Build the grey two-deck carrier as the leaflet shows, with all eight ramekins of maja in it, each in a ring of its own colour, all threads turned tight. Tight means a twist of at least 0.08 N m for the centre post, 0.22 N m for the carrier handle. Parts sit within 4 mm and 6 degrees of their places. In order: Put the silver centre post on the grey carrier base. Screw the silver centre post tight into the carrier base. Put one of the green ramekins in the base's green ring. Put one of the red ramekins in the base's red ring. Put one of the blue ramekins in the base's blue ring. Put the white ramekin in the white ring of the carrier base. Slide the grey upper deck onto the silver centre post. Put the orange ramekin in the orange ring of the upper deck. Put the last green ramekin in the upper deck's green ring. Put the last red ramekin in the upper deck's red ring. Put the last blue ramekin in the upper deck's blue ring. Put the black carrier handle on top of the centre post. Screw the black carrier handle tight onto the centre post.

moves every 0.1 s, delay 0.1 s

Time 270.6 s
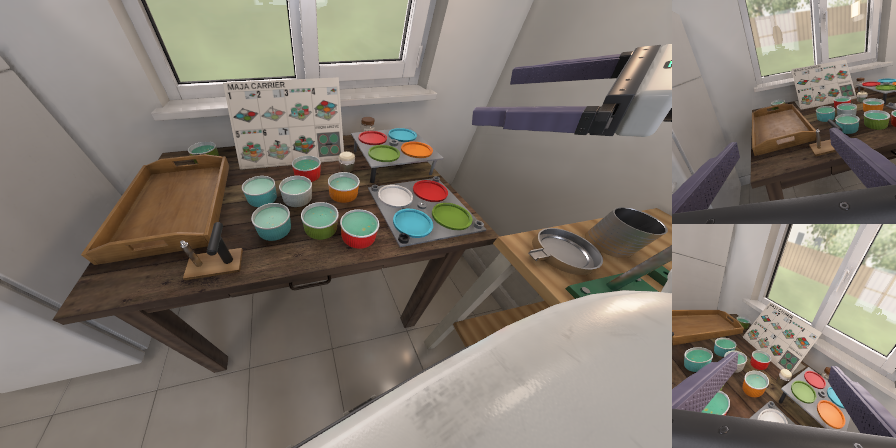C545 R562527353434524571568477570128e613580277 L387551250495523597600501505128e423602169

hold
R500497500 L500497500
R500490500e500491500 L500491500e499491500
R500482500e500482500 L500483500e500482500
R500477500e501478501 L500477500e498478499
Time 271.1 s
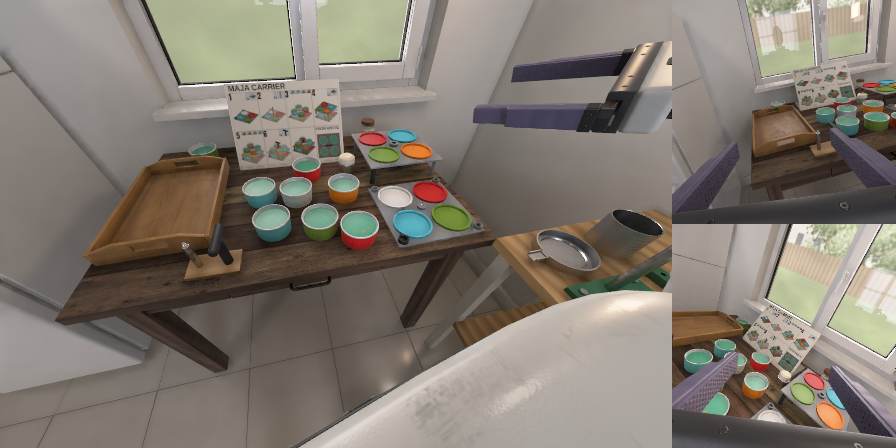C545 R562526353434524571568477570128e614581277 L387550250495523597600501505128e422603169

R500477500e501477501 L500476500e496478499
R500479500e500479500 L500478500e499479500
R500482500e499481499 L500482500e503481501
R500488500e497487497 L500488500e508485502
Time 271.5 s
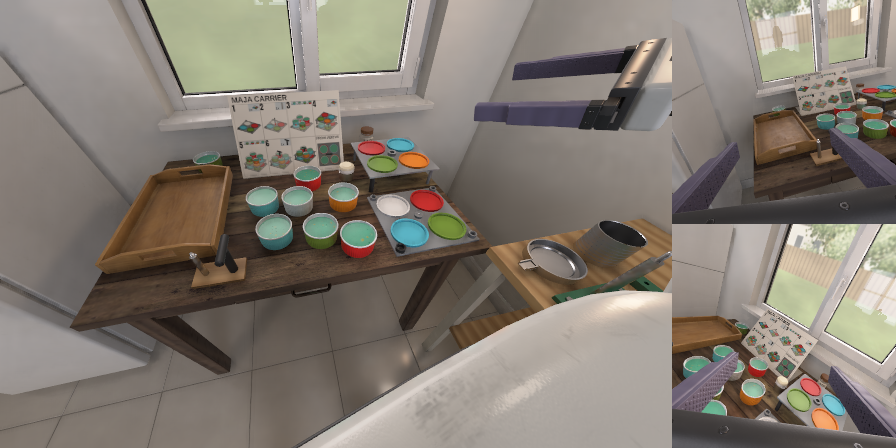C545 R562526353434524571568477570128e614580278 L387550250495523597600501505128e421602169

R500495500
hold
hold
hold
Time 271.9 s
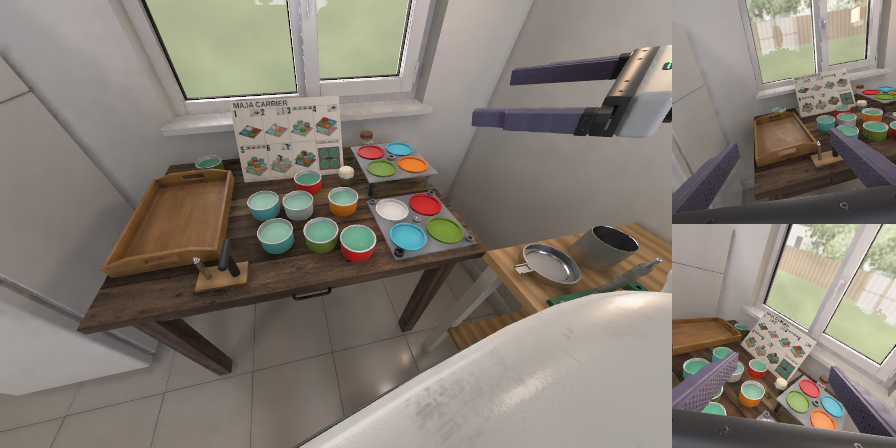C545 R562527353434524571568477570128e613581277 L387551250495523597600501505128e423602169

hold
R494507508497499504460
R487515516493497509460
R478522522489495512460
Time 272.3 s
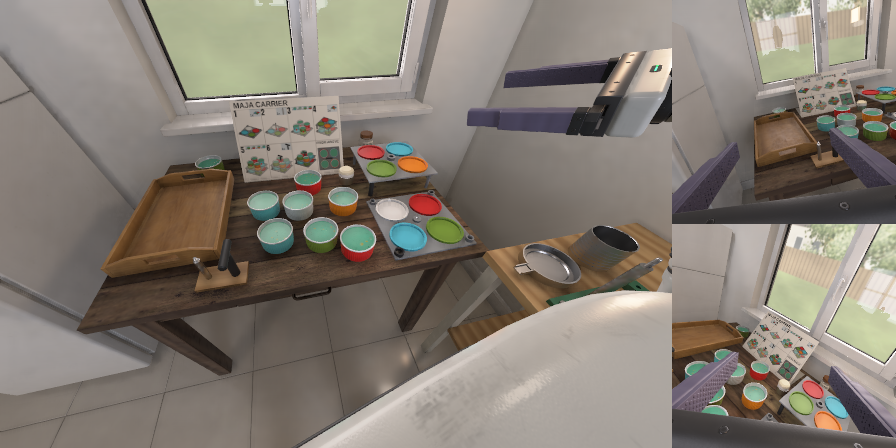C545 R560529356432523570568483572128e613581277 L387551250495522597600501505128e423602169

R469526525487493513500
R460528526486493513460
R453528523486492512460
R449525519487492510460
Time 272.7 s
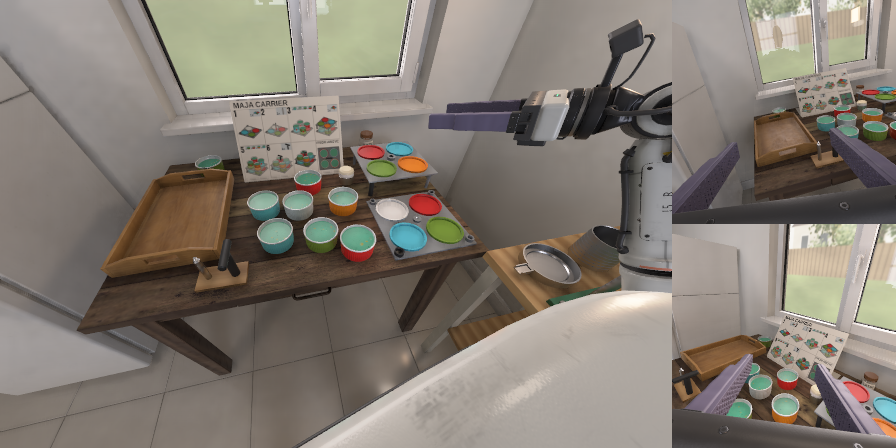C545 R545541367421522557560511579088e611582279 L387551250495523597600501505128e423602169

R447523515488492508460
R445521510489491507460e485499523
R443519506490491505468e480501526
R442517503491491504500e477502527
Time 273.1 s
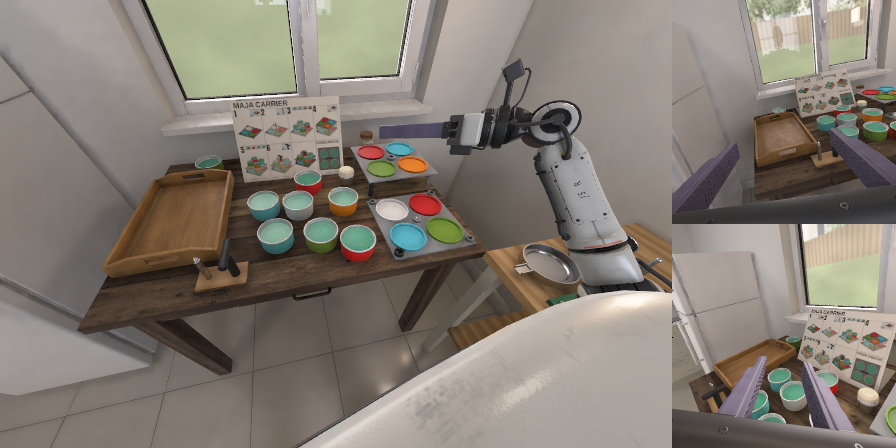C545 R521551373411522541546533582041e606581288 L387551250495523597600501505128e423602169

R441515499492491503500e473503527
R441513495492491501500e470502526
R441512492493491499500e467502524
R442512488494491498500e465502522
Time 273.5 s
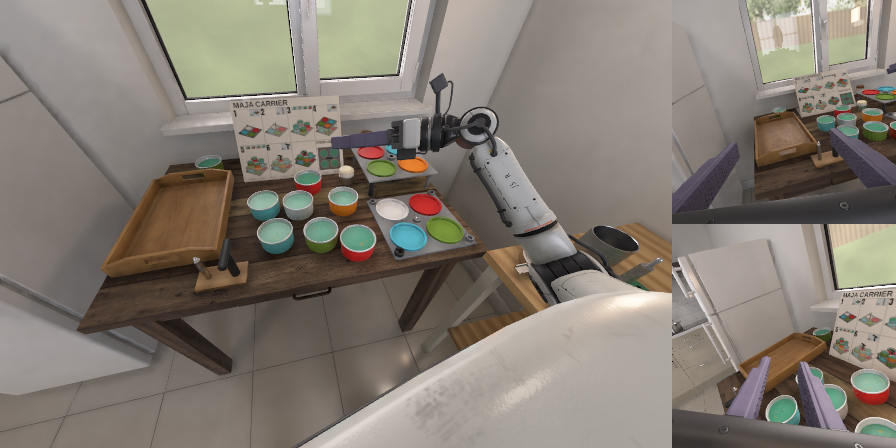C545 R494558372406524525533545583039e595582300 L387551250495523597600501505128e423602169

R442512486494491498500
R442512483495491497500
R443511480496491496500
R445512477498492494500
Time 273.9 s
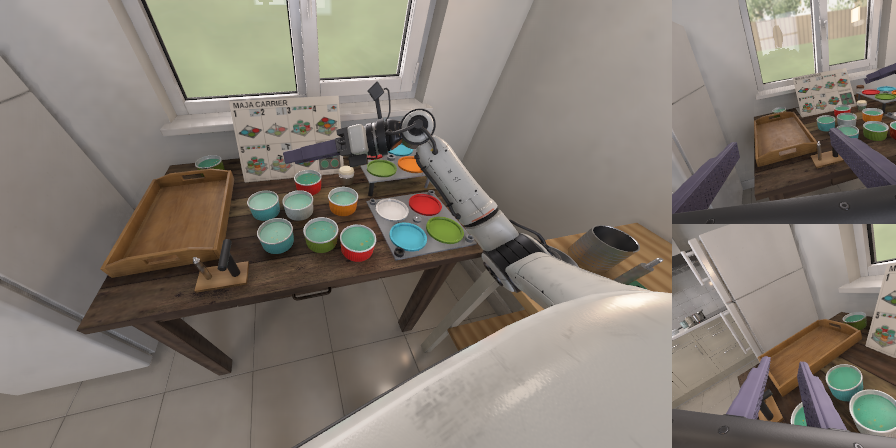C545 R468564365405529509523551583039e578582310 L387551250495523597600501505128e423602169

R446513474499492493500
R448514472499491493500e460496510
R450515471500492492500e459495508
R451518469502492490500
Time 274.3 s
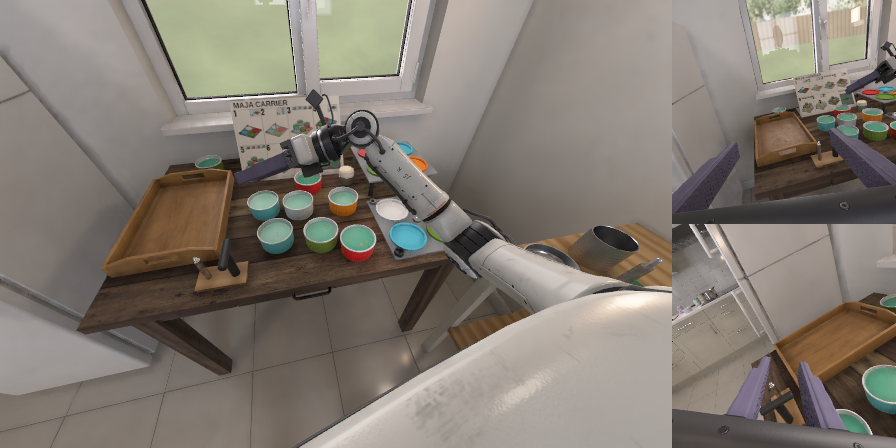C545 R445570353408539496518550585039e561580315 L387551250495523597600501505128e423602169

R453520468503492489500
R457524468504493488500
R459528469507493487500
R462533471511494484500
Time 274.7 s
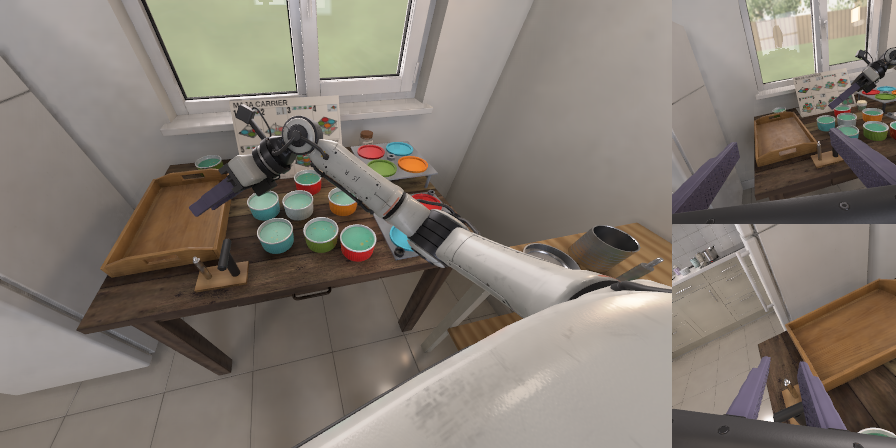C545 R424580339418555488515542589039e544575318 L387551250495523597600501505128e423602169

R467537474514494482500
R475537485517495482500
R483535496519497484500
R491525504516499488500
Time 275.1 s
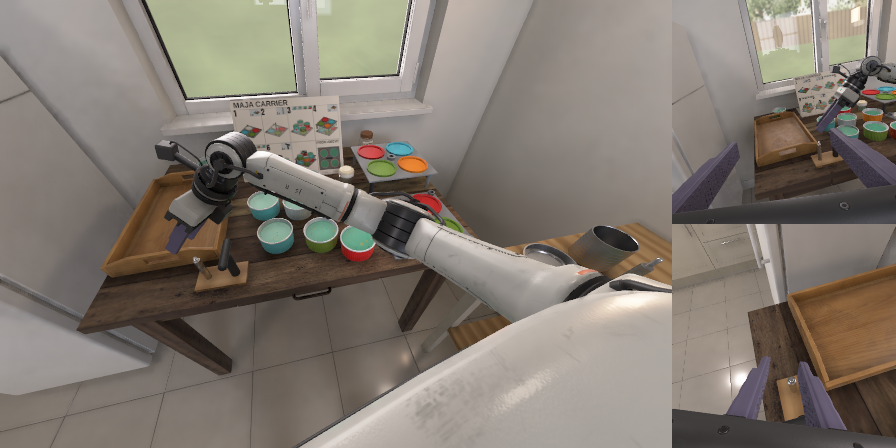C545 R411596330436577497515516597039e526567316 L387551250495523597600501505128e423602169

R497515507512500492500
R500507505506500496500
hold
hold
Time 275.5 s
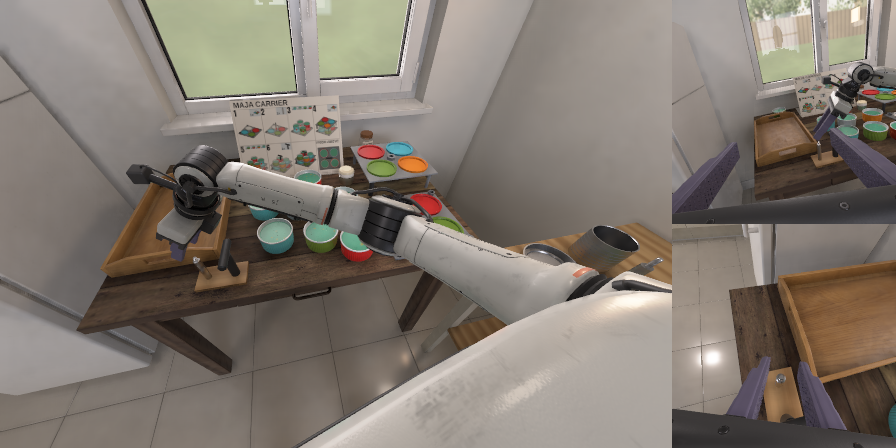C545 R409602332445583509516500599039e519564315 L387551250495523597600501505128e423602169

R499500499500500500500
R500500500
R500501500
R500509500
R499518500e499511494
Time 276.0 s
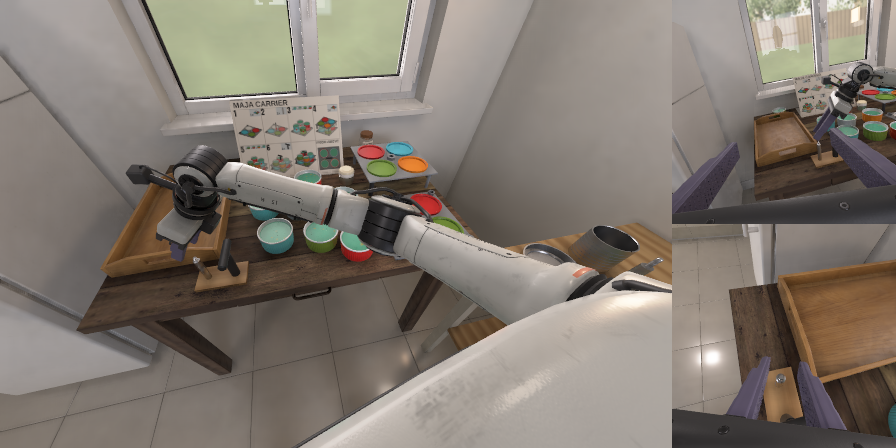C545 R409602332445583509516500599039e519564315 L387551250495522597600501505128e423602169

R499524500
R499526499
R500526500
R500525500
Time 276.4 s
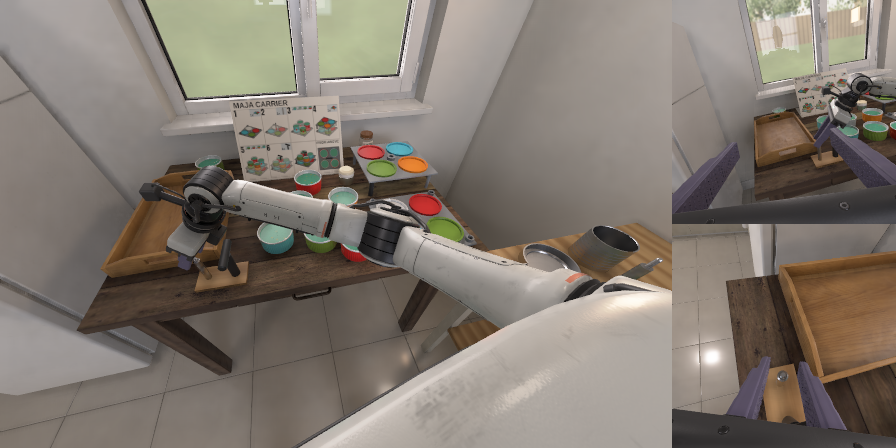C545 R409612332445583509515500599039e519569312 L387551250495523597600501505128e423602169

R500521500
R500517500
R501509501
R500503500
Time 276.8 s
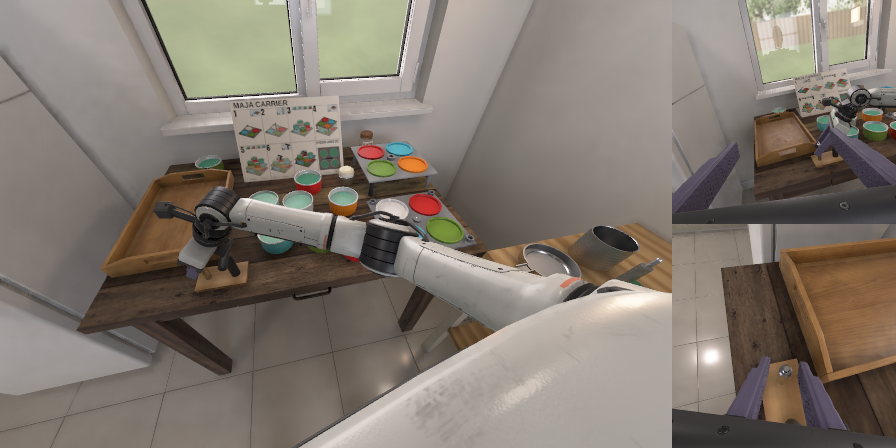C545 R409622332445583509516500599039e519572310 L387551250495523597600501505128e423602169

hold
R500500500500500500461
hold
hold
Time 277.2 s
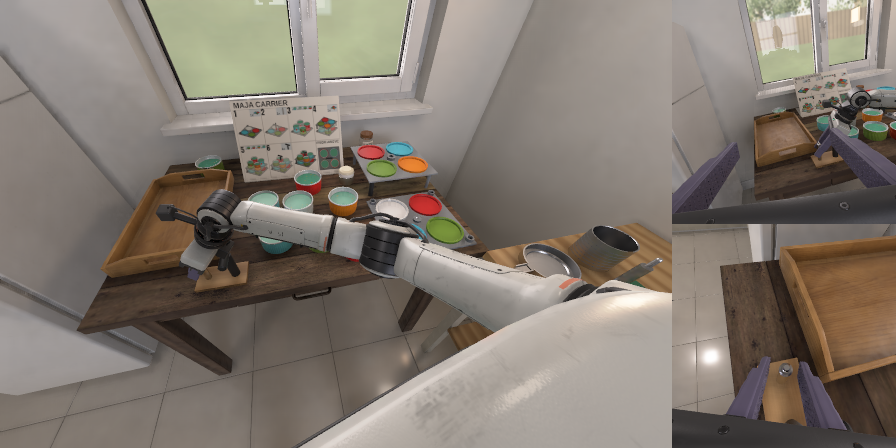C545 R409623332445583509516500599039e520573310 L387551250495523597600501505128e423602169

hold
hold
hold
hold
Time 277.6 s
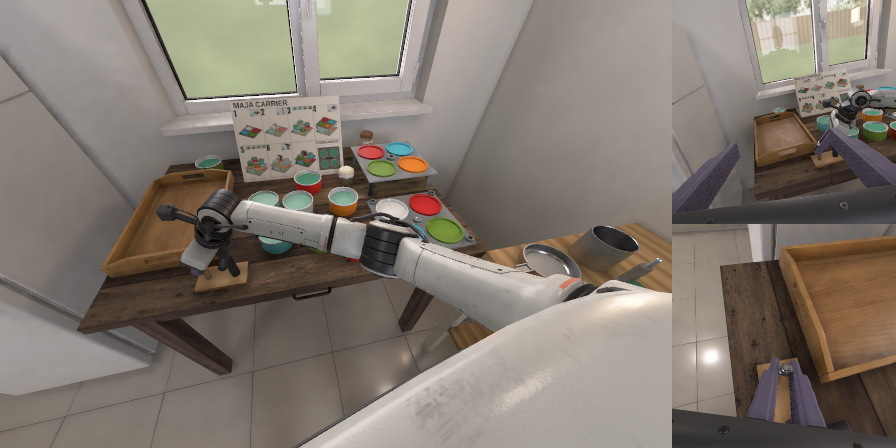C545 R409623332445583509515500599015e520573310 L387551250495523597600501505128e423602169

hold
R500489500
R501477501
R502472510
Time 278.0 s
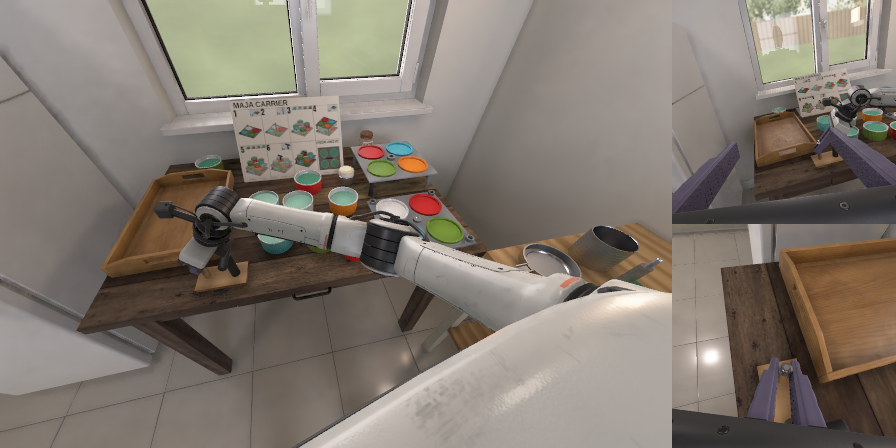C545 R409619332445583509516500599015e520572310 L387551250495523597600501505128e423602169

R506474522500502499500
R513476536500504500500
R520478547500507500500
R529482550500511500500
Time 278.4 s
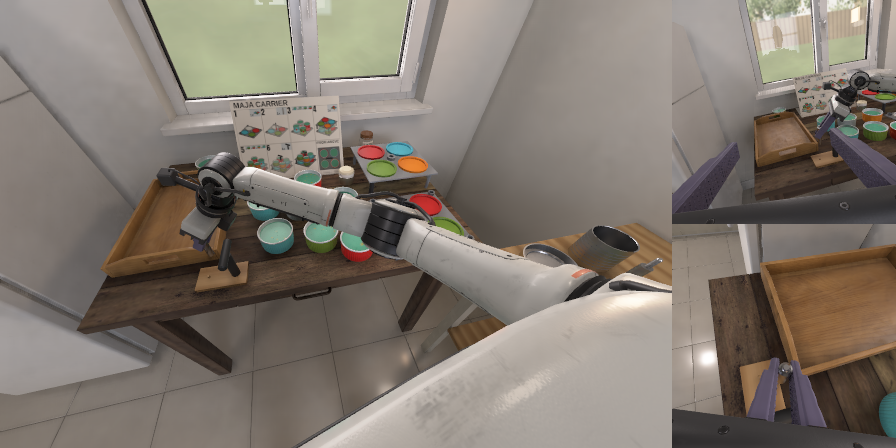C545 R413608344445583511520500598015e521566315 L387551250495522597600501505128e423602169

R536486547500513500500
R545491542501514500500
R552493535501515500500e539508510
R557497527500515500500
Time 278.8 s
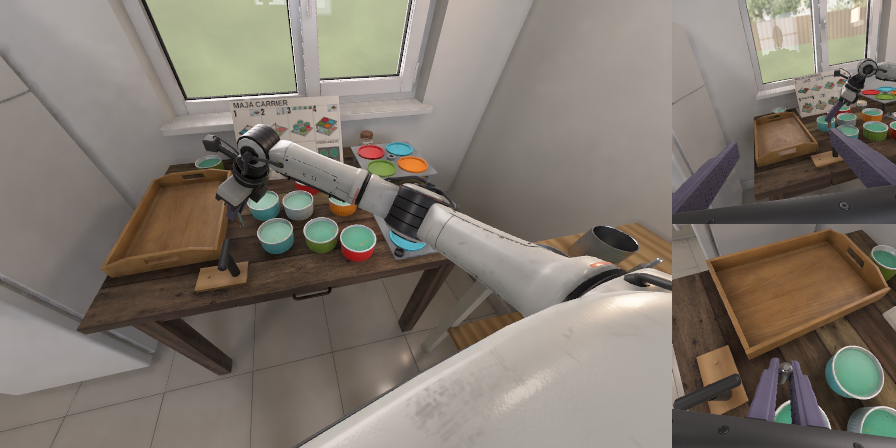C545 R431603364449583523540499592015e531563321 L387551250495522597600501505128e423602169

R559500521499514500500
R561502517500514500500
R562502515500515500500
R563503513499515499500
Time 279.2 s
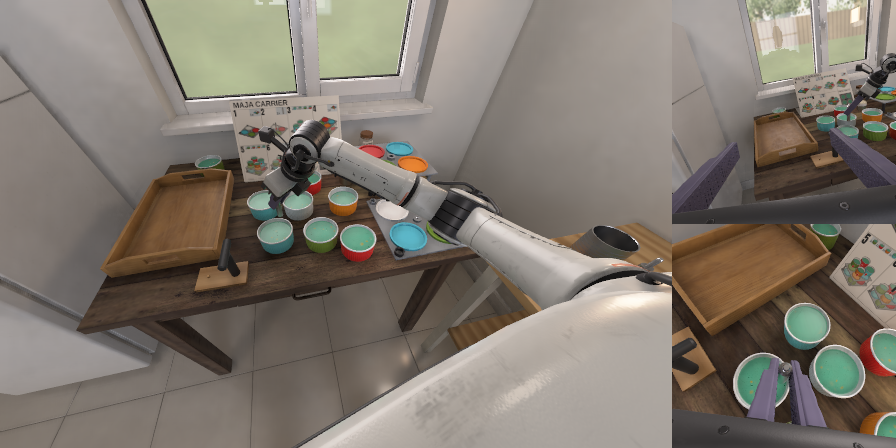C545 R458602374455582534559500581015e552567323 L387551250495522597600501505128e423602169

R563504511499514499500
R562505510500514500500
R563505511500515500500
R563505511500515499500
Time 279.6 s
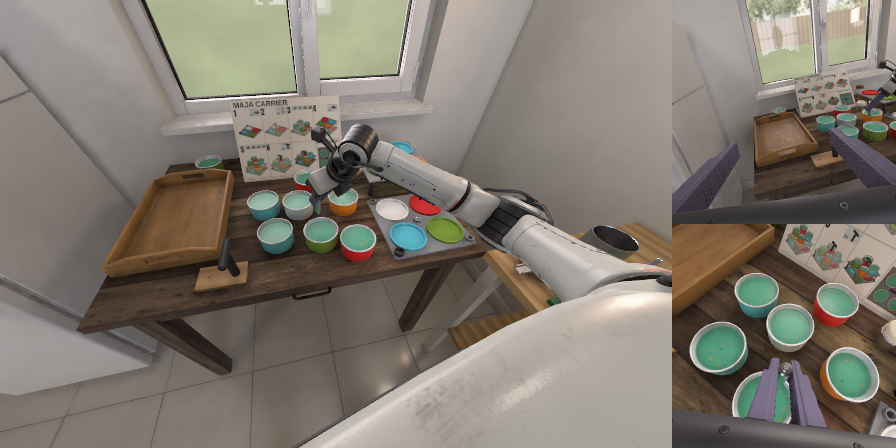C545 R486604379463582543576500565015e574569320 L387551250495522597600501505128e423602169

R562505510499515499500
R563505510499515500500
R563505510500514500500
R563505509500514500500
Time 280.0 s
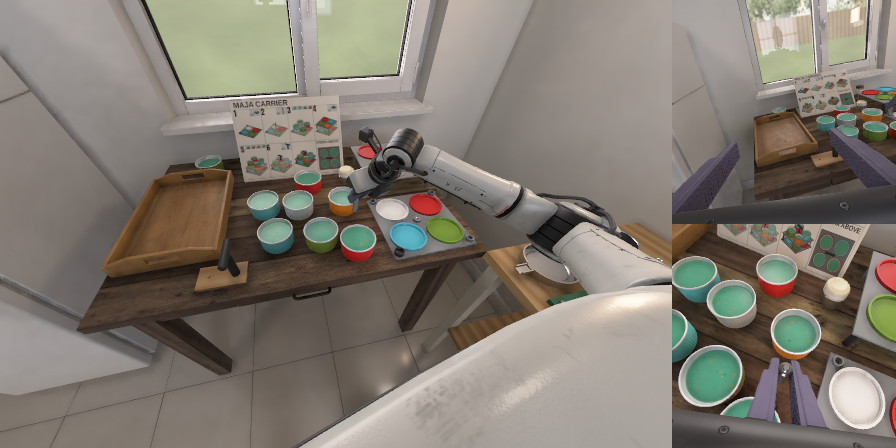C545 R514606384474583550589500546015e592566313 L387551250495522597600501505128e423602169

R563506508500515499500
R563506508500514499500
R563506507500513500500
R560507505500510500500
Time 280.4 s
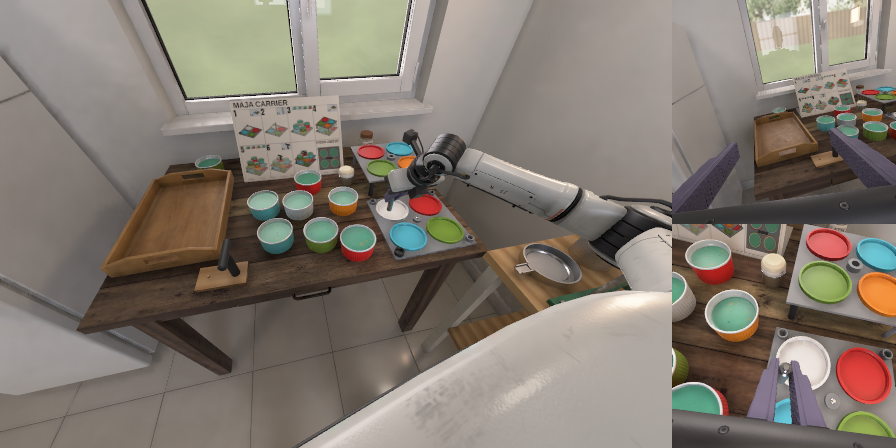C545 R543609388485583554597500526015e608560304 L387551250495522597600501505128e423602169

R553507504500507499500
R540507503
R527507502
R513504501
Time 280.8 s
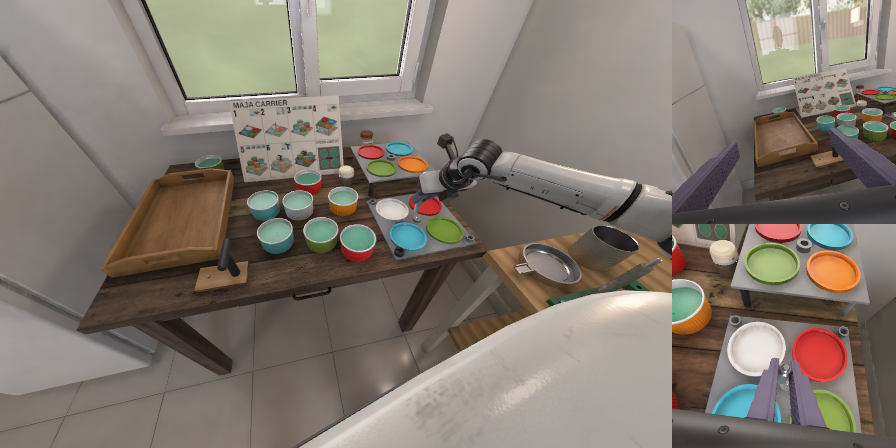C545 R563612390491583555598500517015e618551296 L387551250495522597600501505128e423602169

R504501500500501500500
hold
hold
R499507500
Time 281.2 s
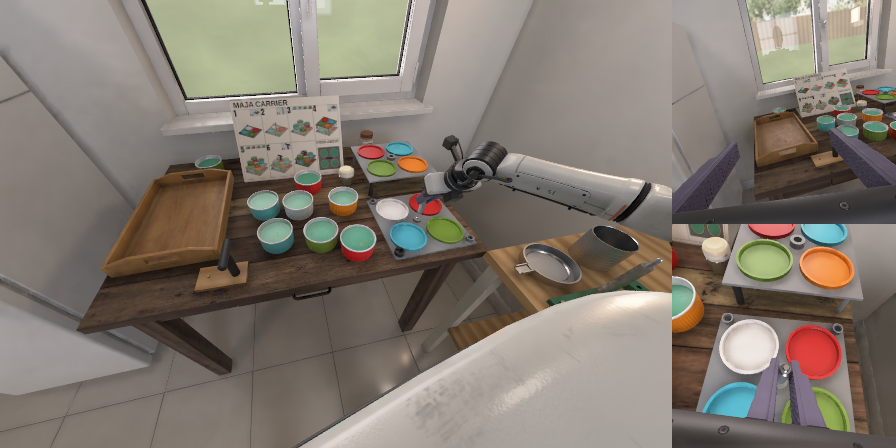C545 R566613390491583555599500517015e619549294 L387551250495523597600501505128e423602169

R499513501
R500512501
R500508500
R500506500
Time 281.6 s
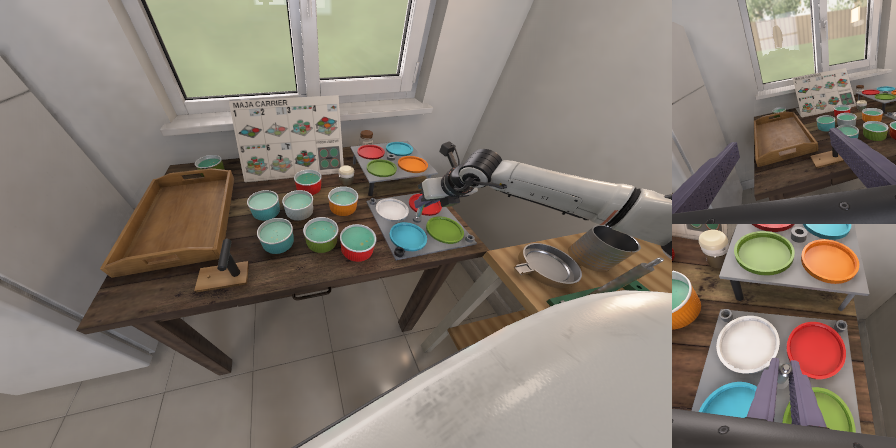C545 R565618390491583555599500517015e618551295 L387551250495523597600501505128e423602169

R500506500
hold
hold
R500502500500505500500
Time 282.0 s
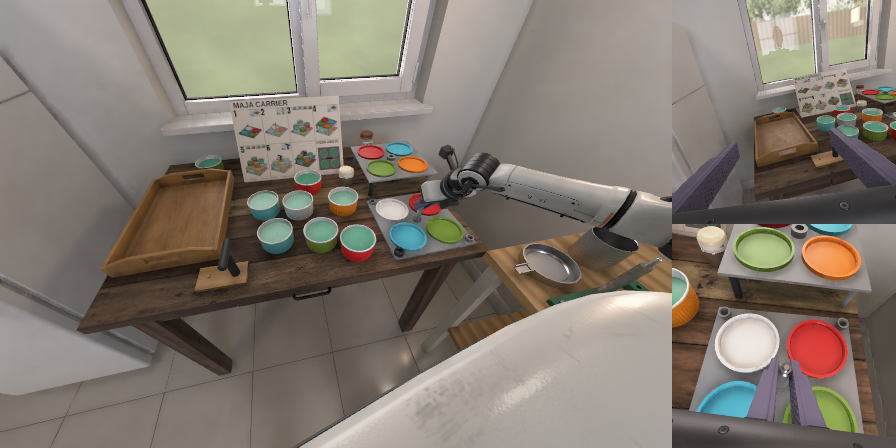C545 R565619390491583555599500516015e618552295 L387551250495522597600501505128e423602169

R500502500500512500500
R501502500500517500500
R501502500500521500500
R501501500500522500500
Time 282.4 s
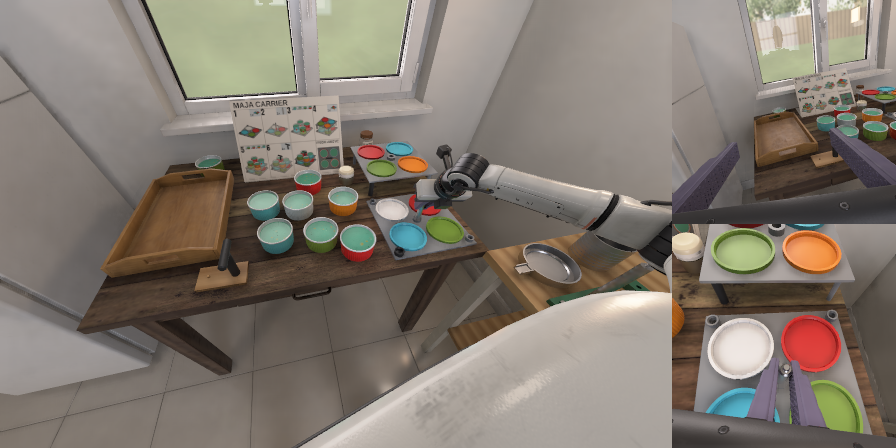C545 R566619390502583556600500496015e616555297 L387551250495522597600501505128e423602169

R501501500500522500500
R501501499500521500500
R501501499500520500500
R501501499500517500500
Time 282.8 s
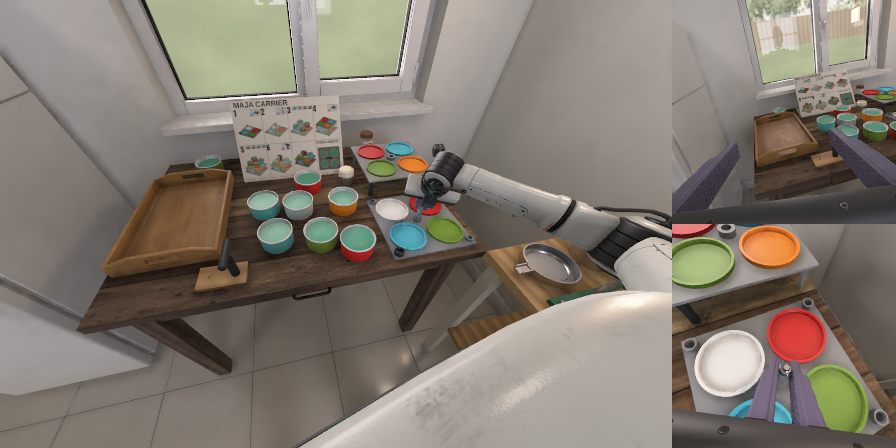C545 R567619390520583552593500464015e608563302 L387551250495523597600501505128e423602169

R500501499500512500511
R500501499500507500500
hold
hold
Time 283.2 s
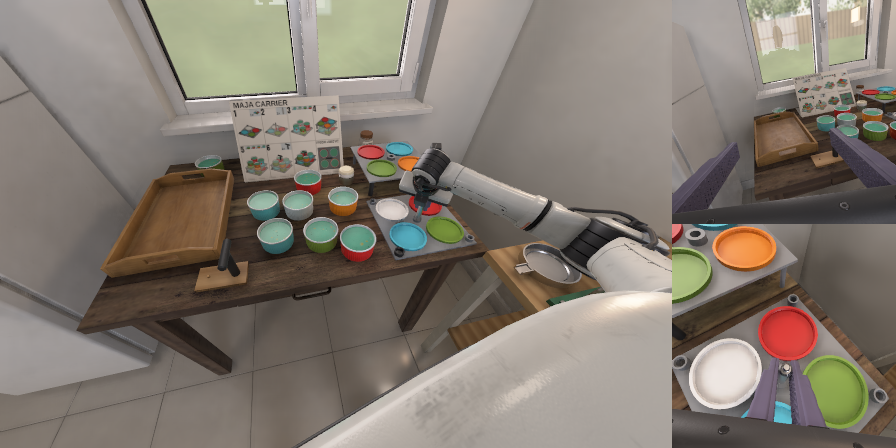C545 R567619390528583548586500449015e602567305 L387551250495523597600501505128e423602169

hold
hold
R500500501499496500500
R497501502495479502500
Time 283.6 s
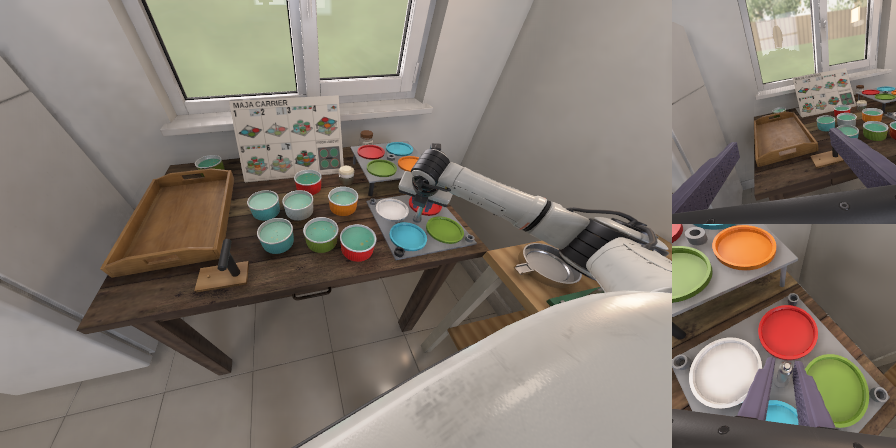C545 R567620390528583548587500450026e602567305 L387551250495523597600501505128e423602169

R495501501490462504500
R495500500488455503500
R495499499488455501500
R496499499488456499500e501486505
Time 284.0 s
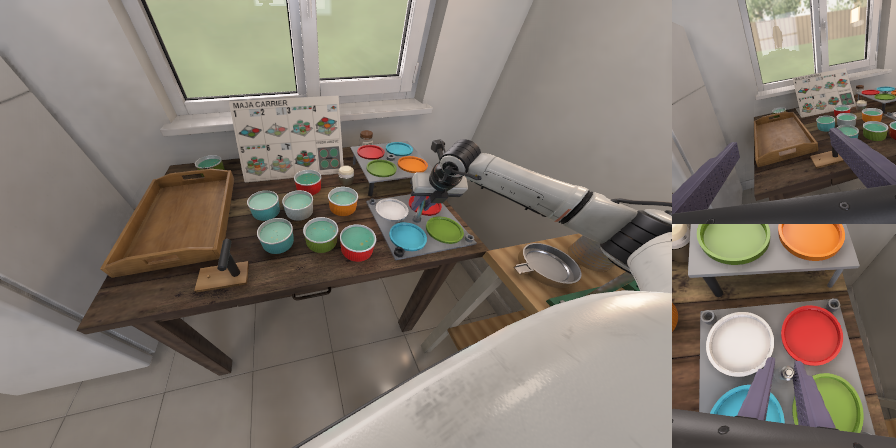C545 R565620390499591542600499504026e610560301 L387551250495522597600501505128e423602169

R498499498489456497500e492492512
R499500497490454495500
R499501497490452493500
R501500497492452490500
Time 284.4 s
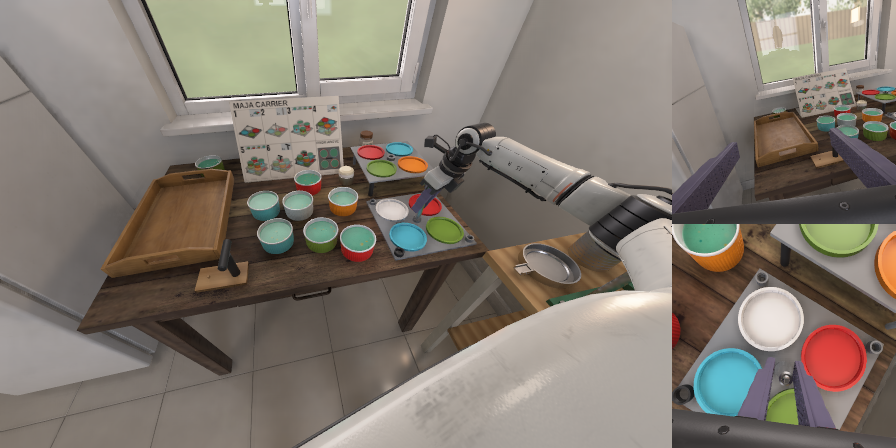C545 R564620389483597519574500567026e607557306 L387551250495522597600501505128e423602169

R502500496494452489500
R503500497496451487500
R503500498498451487500
R503500499500452490500
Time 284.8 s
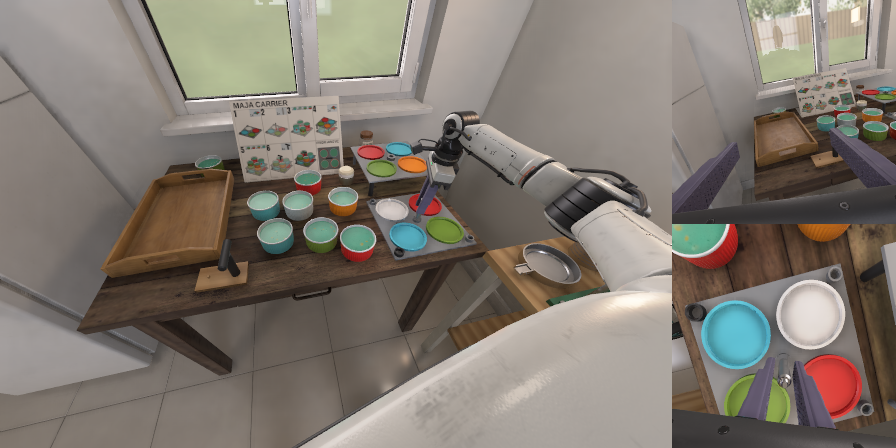C545 R565620388493600501508499600026e595556315 L387551250495523597600501505128e423602169

R502500500501452495500
R501500500500452499500
R500500500500452500474
R500500500500465500500
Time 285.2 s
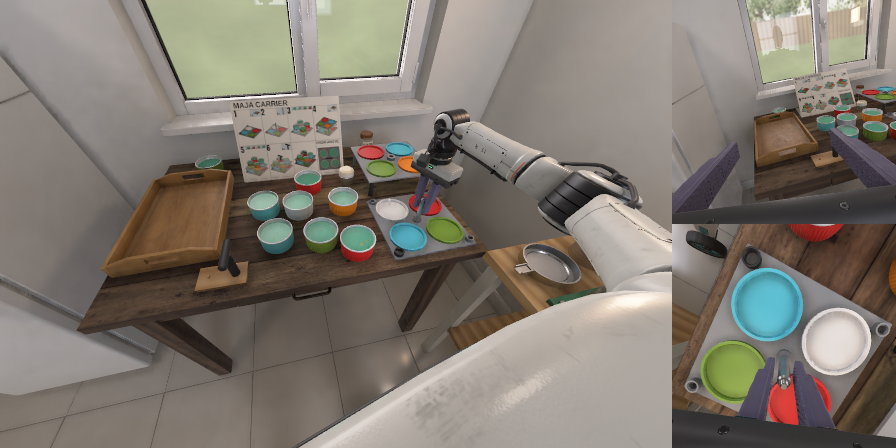C545 R566620387500600500439500579026e593555317 L387551250495523597600501505128e423602169

R500500501500485500500
hold
hold
hold
hold
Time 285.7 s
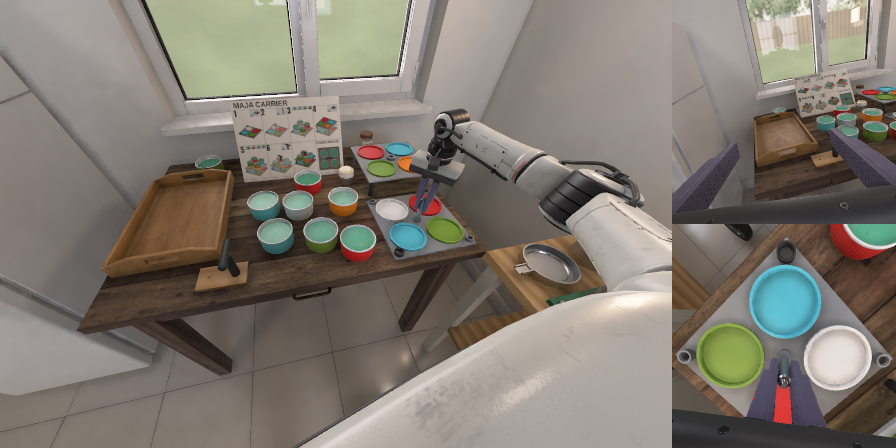C545 R566620388500600500422500563015e593554317 L387551250495522597600501505128e423602169

hold
R499501500500524500500
R499501500500548500500
R500501500500555500500
R500501500500555500500
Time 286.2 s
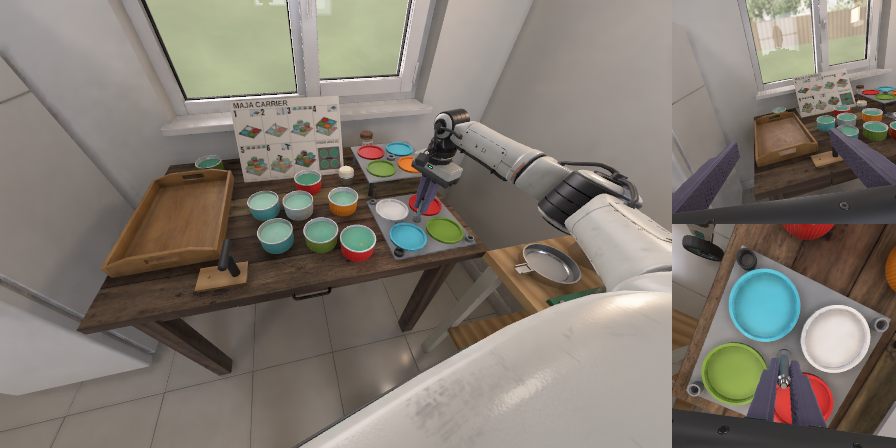C545 R566620388500600500460500592015e593555317 L387551250495522597600501505128e423602169

R500501500500556500500
R500501500500556500500
R500501500500556500500
R500501500500556500500
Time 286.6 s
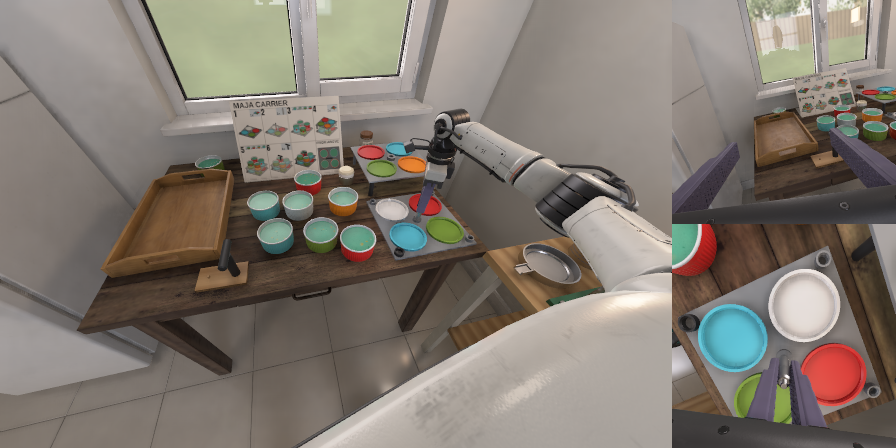C545 R566620388500600500543500590015e592556317 L387551250495522597600501505128e423602169

R500501499500556500500
R499501499500556500500
R499501499500556500500e497507500
R499501499500556500500
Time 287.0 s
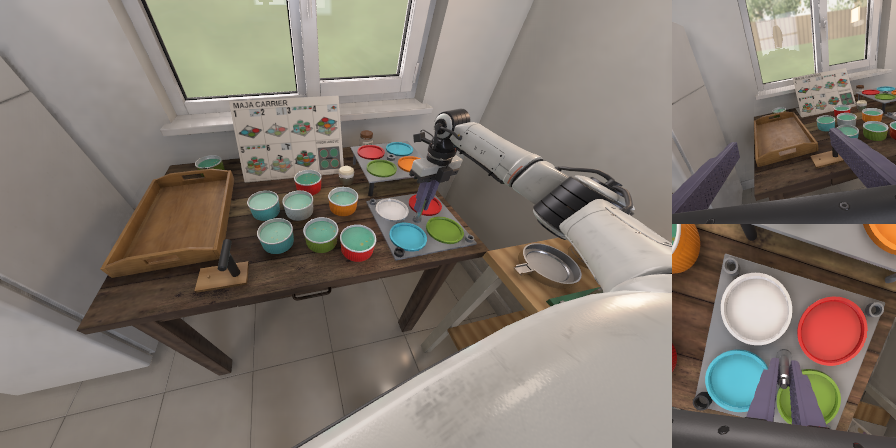C545 R566620388500600500597500525015e592557317 L387551250495523597600501505128e423602169

R499501499499556500500
R499501499499556500500
R499501499500555500500
R499501499500555500500
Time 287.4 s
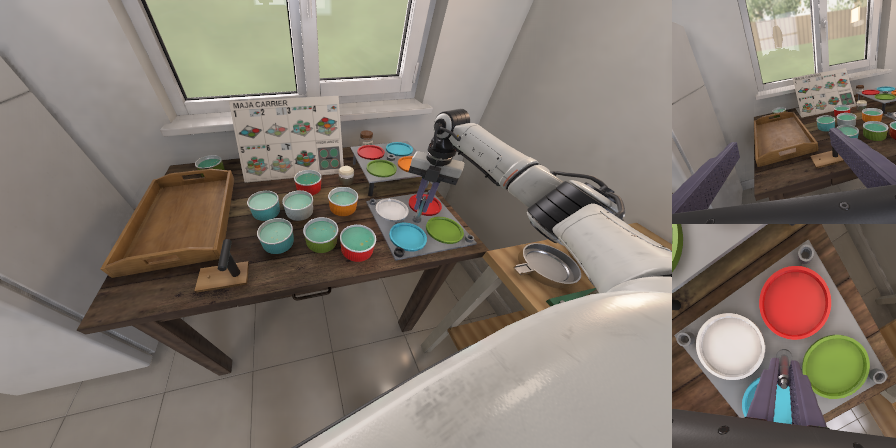C545 R566620388500600500582500443015e591559317 L387551250495522597600501505128e423602169

R499501499500556500500
R499501499500556500500
R499501499500556500500
R499501500500556500500e494508500
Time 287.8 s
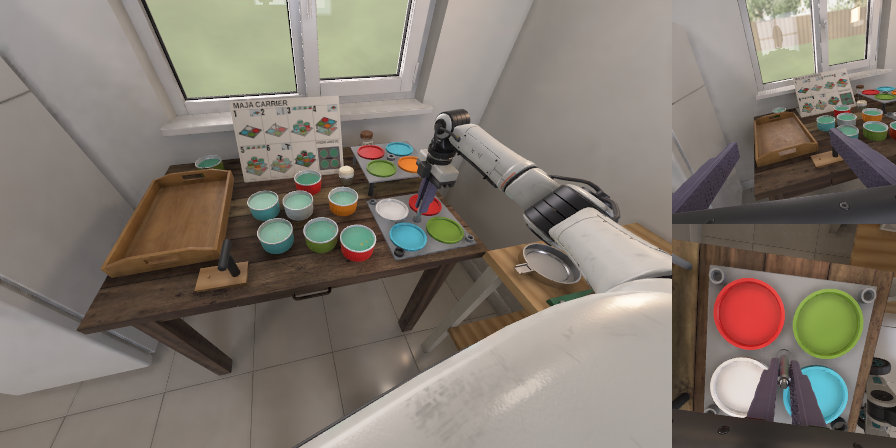C545 R566620388500600500510500400015e590561317 L387551250495523597600501505128e423602169

R499501500500556500500
R499501500500554500500
R499501500500544500500
R499501500500532500511
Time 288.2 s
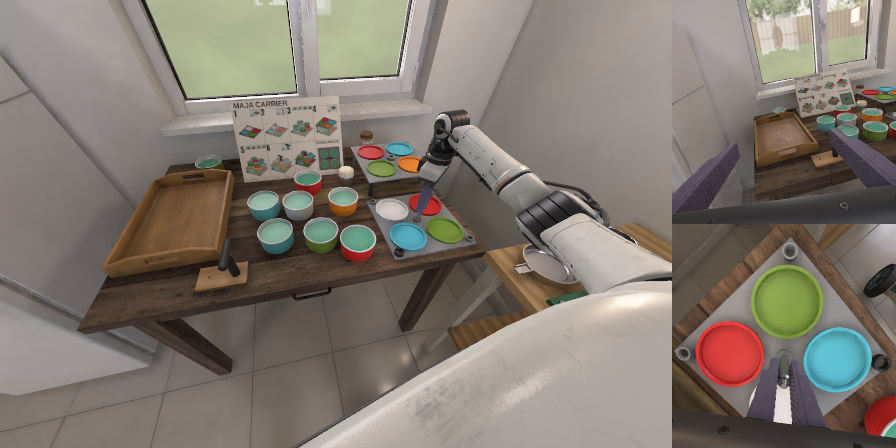C545 R566620388500600500433500425015e588564317 L387551250495523597600501505128e423602169

R499501500500517500500
hold
hold
R500499500500496500500
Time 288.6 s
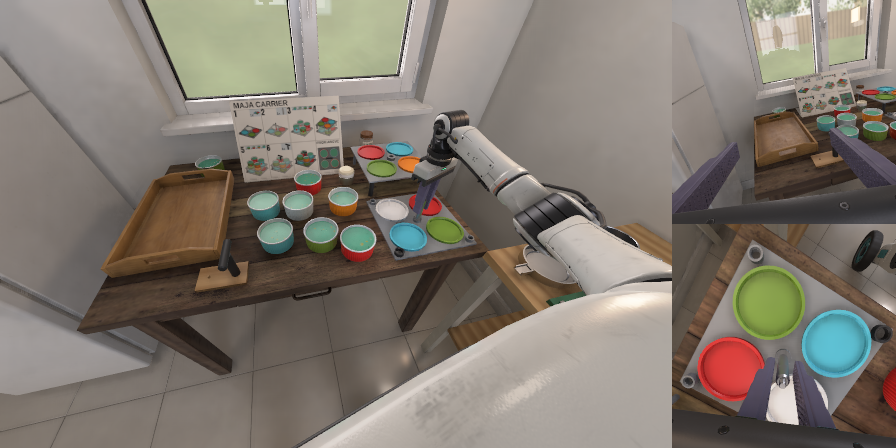C545 R566621387500600500419500442026e587565316 L387551250495523597600501505128e423602169

R500499500500476500500
R501500500500455500500
R500500500500447500500
R500500500500446500500
